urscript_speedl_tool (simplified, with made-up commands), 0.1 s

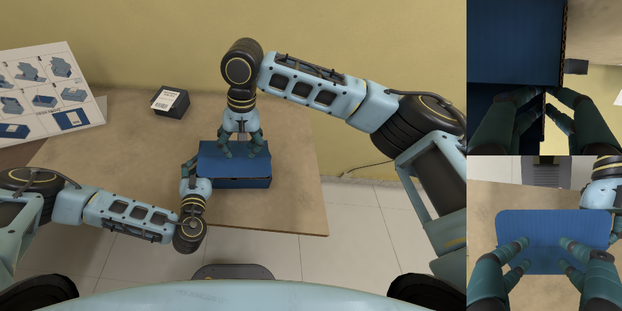R 18 413 298, 0 99 -14, -100 0 -1, 39, tips 19 -28 131, 19 28 131, -19 28 131, -19 -28 131. L -101 501 309, -3 24 97, -100 4 -4, 0, tips 18 6 131, 19 -6 130, -19 -7 130, -19 6 130. Base. Head 0 56. Camera 602, 0 83 56, 100 0 0

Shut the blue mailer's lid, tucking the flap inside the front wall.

right: speedl(in_tool([-0.003, 0.020, 0.057, 0.00, 0.00, 0.00]), a=5)
right: rq_move(165)
right: set_thumb([0.000, 0.000, 0.000])
right: set_index([0.000, 0.000, 0.000])
right: set_middle([0.000, 0.000, 0.000])
right: set_ring([0.000, 0.000, 0.000])
left: speedl(in_tool([0.000, 0.000, 0.000, 0.00, 0.00, 0.00]), a=5)
left: rq_move(255)
left: set_thumb([0.000, 0.000, 0.000])
left: set_index([0.000, 0.000, 0.000])
left: set_middle([0.000, 0.012, -0.017])
left: set_ring([0.000, 0.000, 0.000])
set_base([0.000, 0.000, 0.00])
set_head([0.00, 0.00])
